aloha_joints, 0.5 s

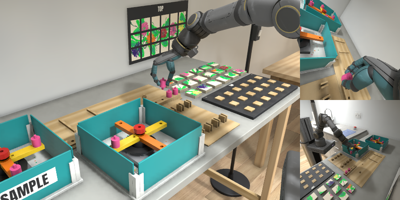R joints 6 31 -27 82 51 49 -66, 575 -158 124, 1 1 -100, 98 22 1, 15, tips 13 24 104, 20 51 105, 5 52 106. Torso joints 525. Base. Camera 236 645 478, 39 -81 -43, -90 -43 0
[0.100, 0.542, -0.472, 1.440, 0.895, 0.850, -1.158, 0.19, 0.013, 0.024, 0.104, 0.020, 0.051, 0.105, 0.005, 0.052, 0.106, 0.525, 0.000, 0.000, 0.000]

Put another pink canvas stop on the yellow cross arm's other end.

[-0.134, 0.212, -0.411, 1.806, 0.751, 0.735, -1.110, 0.00, 0.013, 0.038, 0.100, 0.019, 0.046, 0.103, 0.005, 0.044, 0.103, 0.525, 0.000, 0.000, 0.000]
